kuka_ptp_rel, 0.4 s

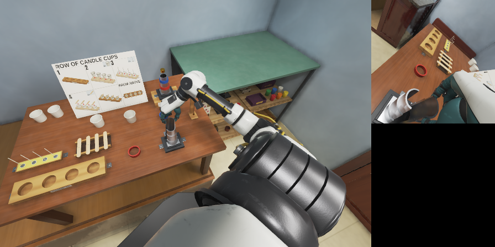R joints 7 47 105 80 -79 -51, 428 -333 149, 7 5 -100, 44 89 7, 20, tips 15 22 124, 15 69 126, 6 45 63, -10 43 56, -22 42 51. Torso joints 445. Base. Head -45 52. Camera 46 -58 721, 44 -43 -79, -70 -71 0

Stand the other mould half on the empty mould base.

PTP_REL {A1 -1.29, A2 0.68, A3 1.19, A4 0.26, A5 1.03, A6 0.27}
GRIP(4.9)
